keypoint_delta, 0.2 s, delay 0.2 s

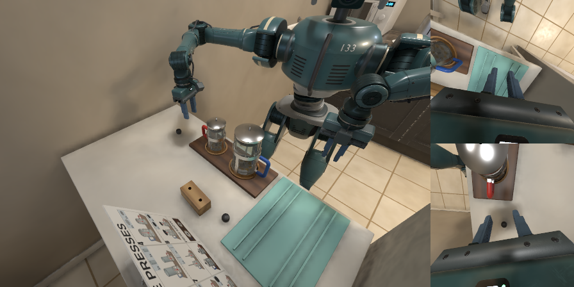R -105 461 678, 9 99 -6, -49 -1 -87, 45. L 344 423 401, 0 100 1, 81 0 -59, 22. Base. Camera 1424, 0 68 73, 100 0 0

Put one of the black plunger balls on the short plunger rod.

R440570548479501513485502510 L500500499 B500500500
